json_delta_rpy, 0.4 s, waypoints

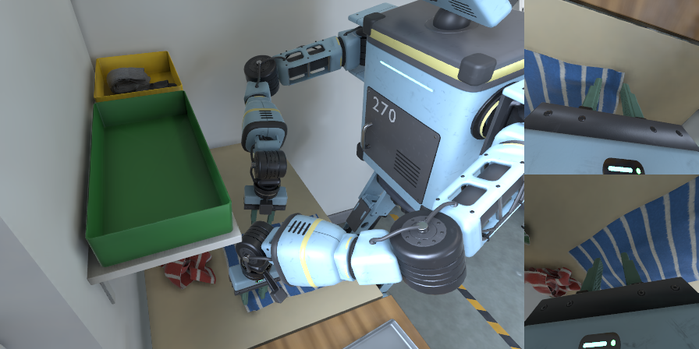R 444 -33 861, 10 1 -100, -95 30 -9, 34. L 535 147 819, 5 -1 -100, 100 1 5, 34. Base. Camera 669 521 1553, -29 -71 -65, -93 36 1

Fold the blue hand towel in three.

{"right": {"position": {"x": 69.1, "y": -7.6, "z": -31.4}, "rotation": {"roll": 0.0, "pitch": 3.9, "yaw": 13.7}}, "left": {"position": {"x": 0.8, "y": 0.6, "z": -8.9}, "rotation": {"roll": 0.9, "pitch": 2.6, "yaw": 0.0}}, "base": {"forward": 0.0, "left": -0.2, "turn_left": 0.0}}
